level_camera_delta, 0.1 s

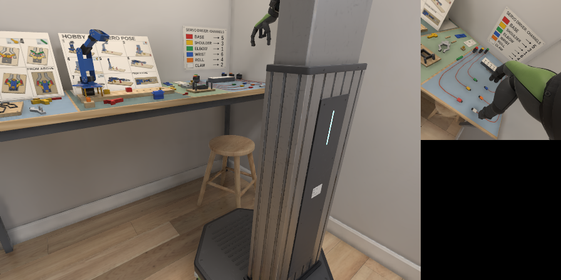R 263 -41 1281, 2 100 -1, -66 3 75, 82, tips 15 -3 124, 23 92 126, 6 96 125, -10 40 66. Base. Camera 990, 0 37 93, 100 0 0

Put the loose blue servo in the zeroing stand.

R490498488497471495480t500513500i501490500m500488500r500500500
